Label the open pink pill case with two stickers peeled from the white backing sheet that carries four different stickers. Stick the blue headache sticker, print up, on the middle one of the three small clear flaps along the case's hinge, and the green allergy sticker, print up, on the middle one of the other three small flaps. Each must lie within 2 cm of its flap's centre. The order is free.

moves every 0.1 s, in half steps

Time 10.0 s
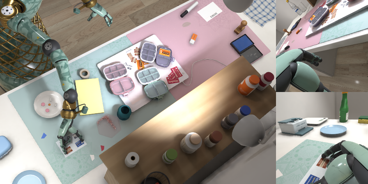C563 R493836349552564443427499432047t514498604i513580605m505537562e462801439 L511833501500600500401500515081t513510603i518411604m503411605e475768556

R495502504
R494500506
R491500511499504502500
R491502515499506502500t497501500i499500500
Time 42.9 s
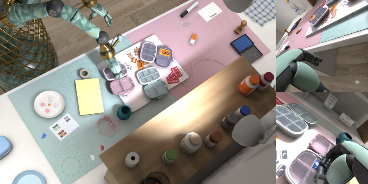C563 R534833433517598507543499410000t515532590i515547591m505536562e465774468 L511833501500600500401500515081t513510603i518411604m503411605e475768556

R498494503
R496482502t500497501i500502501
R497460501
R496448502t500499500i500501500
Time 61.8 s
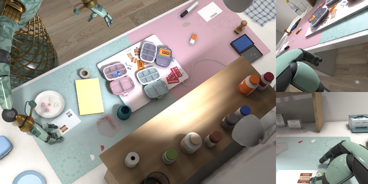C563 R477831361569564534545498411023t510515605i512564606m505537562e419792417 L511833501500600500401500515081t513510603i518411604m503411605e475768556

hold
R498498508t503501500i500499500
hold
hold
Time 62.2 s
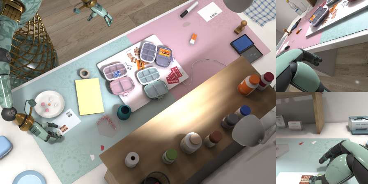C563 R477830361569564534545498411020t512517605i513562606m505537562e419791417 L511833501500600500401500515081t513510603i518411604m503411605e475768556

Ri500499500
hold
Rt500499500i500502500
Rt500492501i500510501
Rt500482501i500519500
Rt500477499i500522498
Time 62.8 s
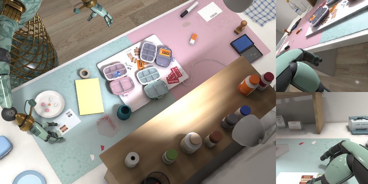C563 R477830361569564534545498411040t512504606i512576606m505537562e419791417 L511833501500600500401500515081t513510603i518411604m503411605e475768556

Rt500481497i500517497
hold
hold
hold
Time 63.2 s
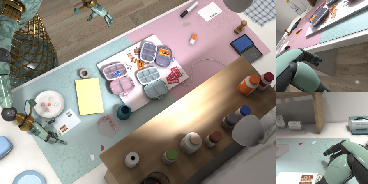C563 R477830361569564534545498411061t512490603i512589604m505537562e419791417 L511833501500600500401500515081t513510603i518411604m503411605e475768556

hold
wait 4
R498498508493498512500t500505501i500494501
R499500506488498523500t501510499i500487496
R500502507486498527500t500515493i500484489
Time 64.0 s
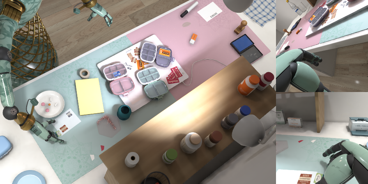C563 R477831361563571531546498411052t513494604i512581604m505537562e421788418 L511833501500600500401500515081t513510603i518411604m503411605e475768556

R500502507486496527500t500515487i500487487
R499502506485496528500t500511489i501490492
R499502506485498528500t500511493i501490497
R500502507486496527500t501510497i501494499
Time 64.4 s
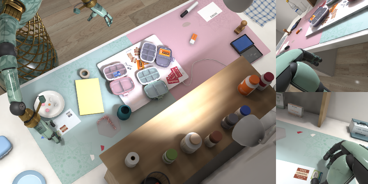C563 R477832361548584525549498413029t513510592i513566592m505537562e426783420 L511833501500600500401500515081t513510603i518411604m503411605e475768556

R500502507484496526500t501506499i501495500
R500504507484496526500
R500504507486496527500i500498500
R501504505487498525500
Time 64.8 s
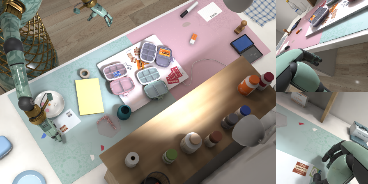C563 R477834361526595515552499414018t514518590i514560592m505537562e433780423 L511833501500600500401500515081t513510603i518411604m503411605e475768556

R501506505489498522500t500498500i500499500
R499504506493498512500t500499500m500500499
Rt500501500m500499500
R497498505500500500500t500501500m500500499
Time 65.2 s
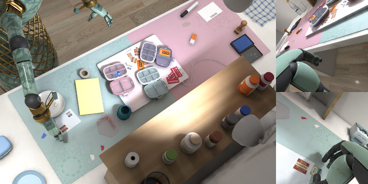C563 R477835361516598509553500415018t514517590i514559592m505537562e436779425 L511833501500600500401500515081t513510603i518411604m503411605e475768556

R498498503t500502500m500500501
hold
hold
hold
hold
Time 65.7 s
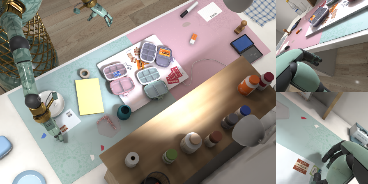C563 R477835361516598510553500415016t514519590i514559592m505537563e436779425 L511833501500600500401500515081t513510603i518411604m503411605e475768556

R496498507
hold
hold
hold
R500510504499498502500
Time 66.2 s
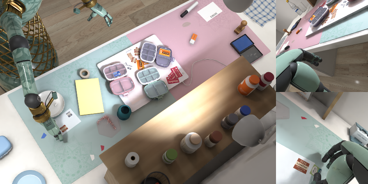C563 R477835361516598510553500415016t514519590i514559592m505537563e436778425 L511833501500600500401500515081t513510603i518411604m503411605e475768556

R501520503
R499518502500498500500
R496514502
R498508503
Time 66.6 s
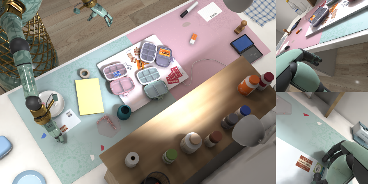C563 R477839361515598510554500416016t514519590i514559592m505537563e436781424 L511833501500600500401500515081t513510603i518411604m503411605e475768556

R497504505
R497502505
Ri500501500
hold
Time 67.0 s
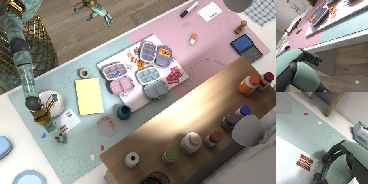C563 R477839361515598510554500416016t514519590i514559591m505537563e437781424 L511833501500600500401500515081t513510603i518411604m503411605e475768556

hold
hold
hold
R498500503
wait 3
R498498503t500505500i500496500
hold
Rt501504500i501496500
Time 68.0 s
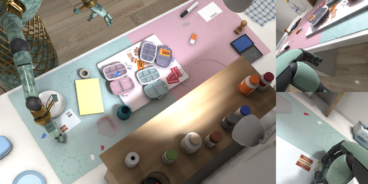C563 R477839361515598510554500416011t514523590i514556591m505537563e437782424 L511833501500600500401500515081t513510603i518411604m503411605e475768556

Rt500498500i500499500
Rt500498500m500500499
Rt500499500m500500498
hold
R497500505t500502500i500499500m500500501
R497498505t500501500m500500501
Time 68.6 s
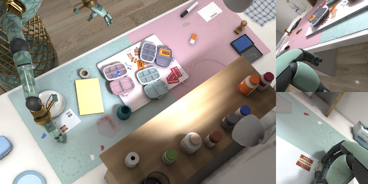C563 R477839361515598510554500416011t514523590i514555591m505536562e437781424 L511833501500600500401500515081t513510603i518411604m503411605e475768556

Rm500500499
Ri500499500m500500499
Rm500500499
Ri500499500
Rt500501500
Rt500501500m500500502
hold
Rt500501500
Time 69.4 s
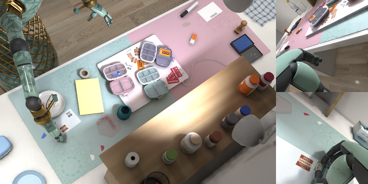C563 R477839361515598510554500416009t514524590i515554591m505536562e436781424 L511833501500600500401500515081t513510603i518411604m503411605e475768556

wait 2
R497496505
R497494505t500496500i500505500
Rt499495500i499505500
Rt500496500
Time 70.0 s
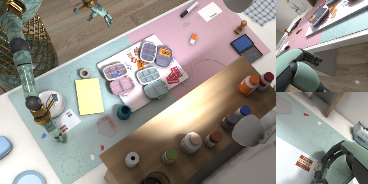C563 R477839361515598510554500416013t514521590i514558591m505536563e436781424 L511833501500600500401500515081t513510603i518411604m503411605e475768556

hold
Rt500499500i500501500
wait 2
R499500502498502499500
R500500500498504499500
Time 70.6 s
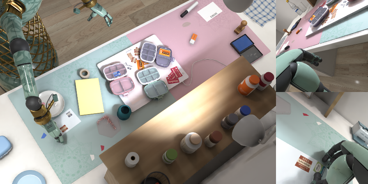C563 R478839360516598509553499415016t514519590i514560592m505536563e437781424 L511833501500600500401500515081t513510603i518411604m503411605e475768556

R499502502
R498504503
hold
R497500505
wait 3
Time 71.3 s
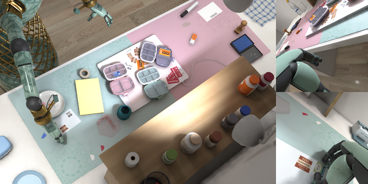C563 R478839360516598509553499415016t514520590i514560591m505536563e437782424 L511833501500600500401500515081t513510603i518411604m503411605e475768556

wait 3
Rt500499501
hold
hold
Rt500504500i500495500
hold
hold
Rt500499500i500499500
Rt500499500m500500499
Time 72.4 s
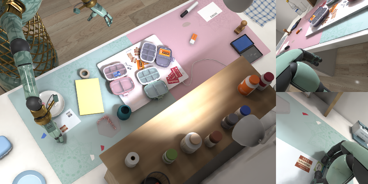C563 R478839360515598509552500415011t514522590i514555591m505536562e437782424 L511833501500600500401500515081t513510603i518411604m503411605e475768556

Ri500499500m500500498
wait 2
Rt500501500m500500499
hold
Ri500499500
R497498505
hold
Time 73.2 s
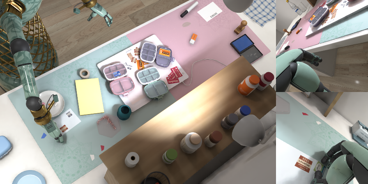C563 R478839360516598509552500415010t514523590i514555592m505536560e437782424 L511833501500600500401500515081t513510603i518411604m503411605e475768556

R498498503
hold
R497496505
R497496505
hold
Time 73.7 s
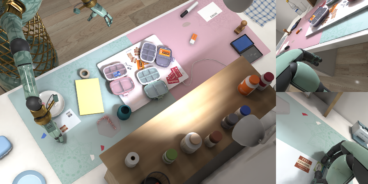C563 R478839360516598509553499415010t514523590i514555592m505536560e437781424 L511833501500600500401500515081t513510603i518411604m503411605e475768556

R498496503
R497494505
R497492505
R497488505
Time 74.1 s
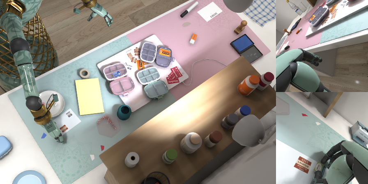C563 R478838360516598509553499415010t514523590i514555592m505536560e437781424 L511833501500600500401500515081t513510603i518411604m503411605e475768556

R497482505
R497478505
hold
R498496503
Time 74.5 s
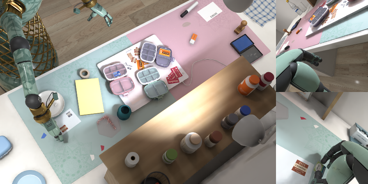C563 R478835360516598509553499415010t514523590i514555592m505536560e437780425 L511833501500600500401500515081t513510603i518411604m503411605e475768556

hold
hold
hold
Re492508493
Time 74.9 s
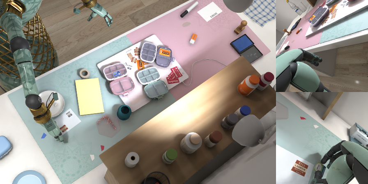C563 R478835360515598509553500415010t514523590i514555592m505536560e437780425 L511833501500600500401500515081t513510603i518411604m503411605e475768556

Re485508491
R497498505e483508490
Re483510490
Re483512490
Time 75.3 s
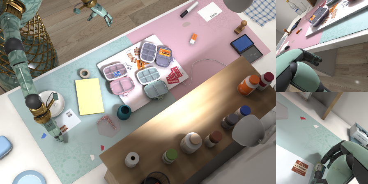C563 R478835360516598509552500415010t514523590i514555592m505536560e432780423 L511833501500600500401500515081t513510603i518411604m503411605e475768556

hold
Re486514489
R501496510
R515480530e496484507
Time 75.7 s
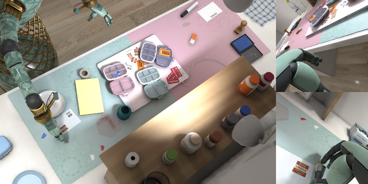C563 R479834361516598509552500415010t514523590i514555592m505536560e429781422 L511833501500600500401500515081t513510603i518411604m503411605e475768556

R531466554500502500500
R541462572
R547468580500504500500
R549476581
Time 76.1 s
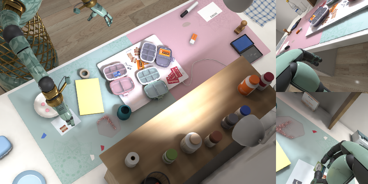C563 R489826376516598508550499413010t514523590i514555592m505536560e432769430 L511833501500600500401500515081t513510603i518411604m503411605e475768556

R550482579503502499500
R550484580503502499500
R551486582501504498500
R551488582
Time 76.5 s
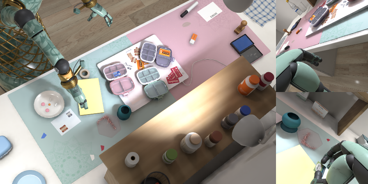C563 R501823394517598508548499412010t514523590i514555592m505536560e441761443 L511833501500600500401500515081t513510603i518411604m503411605e475768556

R552492581500502500500
R552494581500502500500
R552496581503504499500
R552498581
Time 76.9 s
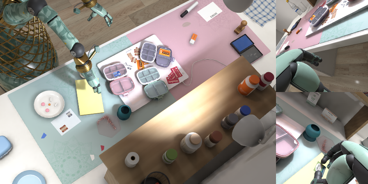C563 R513822412516598508545500411010t514523590i514555592m505536560e450760457 L511833501500600500401500515081t513510603i518411604m503411605e475768556

R552500581501502498500
R552502581500504500500
R550506579
R546512575e531528533
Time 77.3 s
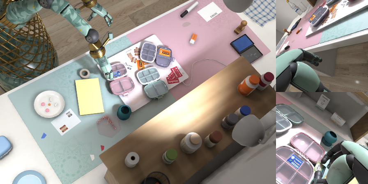C563 R525824430516598508544500410010t514523590i514555592m505536560e458764470 L511833501500600500401500515081t513510603i518411604m503411605e474768556

R541514567501500498500
R531514549
R520512533
R508506517
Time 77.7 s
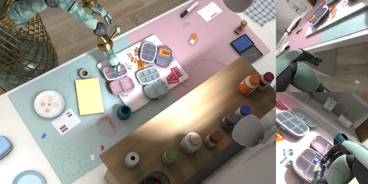C563 R531827439517598508543500410010t514523590i514555592m505536560e462768475 L511833501500600500401500515081t513510603i518411604m503411605e474768556

R499502506
hold
hold
hold
hold
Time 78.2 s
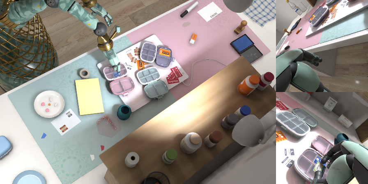C563 R531827439517598508543500410010t514523590i514555592m505536560e462769476 L511833501500600500401500515081t513510603i518411604m503411605e474768556

R498500499
hold
hold
hold
R496512502
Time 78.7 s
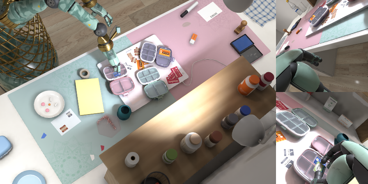C563 R531827439517598508543500410010t514523590i514555592m505536560e462769475 L511833501500600500401500515081t513510603i518411604m503411605e474768556

R495524501499502502500
R496522502
R496514502
R496506502
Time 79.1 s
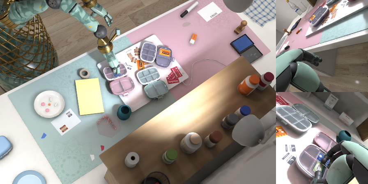C563 R531832439516598508543500410010t514523590i514555592m505536560e464771476 L511833501500600500401500515081t513510603i518411604m503411605e474768556

hold
hold
R497500501t500499500i500501500
Rt500497500i500502500
Rt500496500i500504500
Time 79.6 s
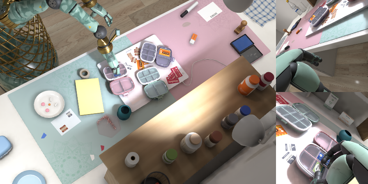C563 R531832439516598508543500410012t514521590i514556592m505536560e464771476 L511833501500600500401500515081t513510603i518411604m503411605e474768556

Ri499505500m500500501
Rm500500502
Rt500499500
hold
hold
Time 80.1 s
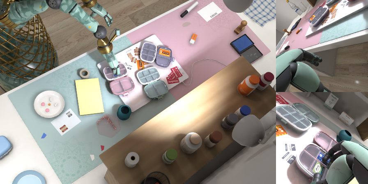C563 R531832439516598508543500410018t514518590i514561592m505536562e464771476 L511833501500600500401500515081t513510603i518411604m503411605e474768556

R498494503t500502500i500498499
R498492503t500505499i501494498m500500499
R498494503t501505500i501495500m500500501
Ri500496501m500500501
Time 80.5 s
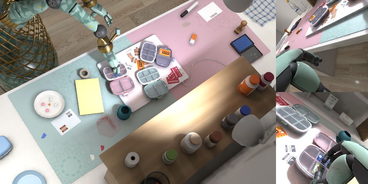C563 R531831439516598508543500410011t514522590i515556591m505536562e463770476 L511833501500600500401500515081t513510603i518411604m503411605e474768556

Rt500502501i500496501
Ri501496500
Rt500502500
Rt500503500i500498500
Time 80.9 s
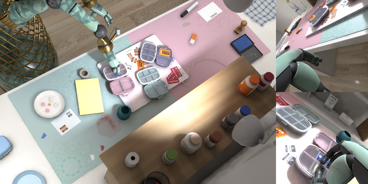C563 R531831439516598508543500410007t515525591i515552592m505536563e463770476 L511833501500600500401500515081t513510603i518411604m503411605e474768556

hold
Rt500506497i501493497m500500498
Rt500501500i500499500m499500500
Rt500502499i500497499m500500499
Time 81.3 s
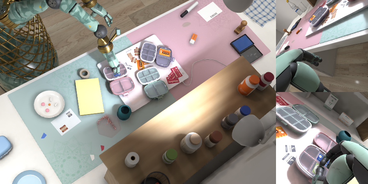C563 R531831439516598508543500410001t515528590i515548591m505536562e463770476 L511833501500600500401500515081t513510603i518411604m503411605e474768556

Rt501509496i502491496m500500498
R498502503t500503501i500499501m500500501
R498506503t500503499i500497499m500500501
R496508502t501505498i500496498m500500497
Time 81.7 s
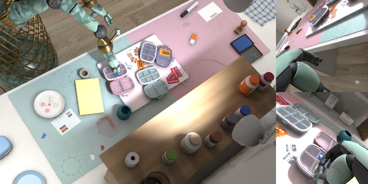C563 R531832439516598508543500410000t515533589i516544590m505536562e464771476 L511833501500600500401500515081t513510603i518411604m503411605e474768556

Rt500499501i499502501m500500501
R497500501i499504502
Rm500500502
hold
hold
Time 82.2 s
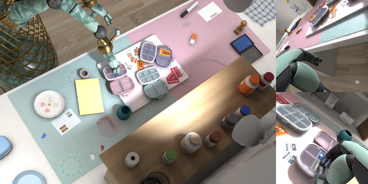C563 R531832439516598508543500410000t515532590i516547591m505536562e464771476 L511833501500600500401500515081t513510603i518411604m503411605e474768556

R498502503
hold
R496502502
R497502501
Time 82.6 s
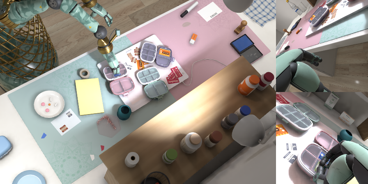C563 R531833439516598508543500410000t515532590i516547591m505536562e464771476 L511833501500600500401500515081t513510603i518411604m503411605e474768556

R497504501
Rt500500501
Ri500500501
R497506501
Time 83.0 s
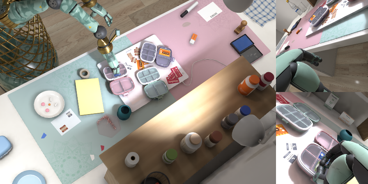C563 R531833439516598508543500410000t515532590i516547591m505536562e464771476 L511833501500600500401500515081t513510603i518411604m503411605e475768556

Rt499499501
R497506501500500500500
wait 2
R497496501
R497484501t499497502i499502501
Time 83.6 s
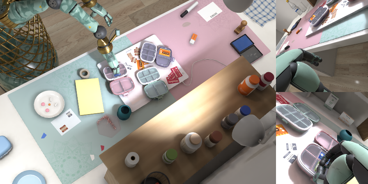C563 R531832439516598508543500410000t515532590i516547592m505536562e464771476 L511833501500600500401500515081t513510603i518411604m503411605e475768556

R497460501t499498501i499502500
R496444502t500499500i500501500
R495458504
hold
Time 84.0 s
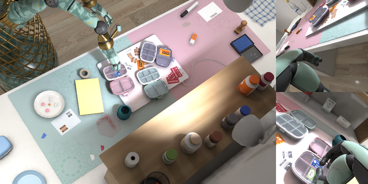C563 R531824439516598508543500410000t514530591i515548592m505536562e462768475 L510833501500600500401500515081t513510603i518411604m503411605e474768556

hold
hold
hold
Ri500501500
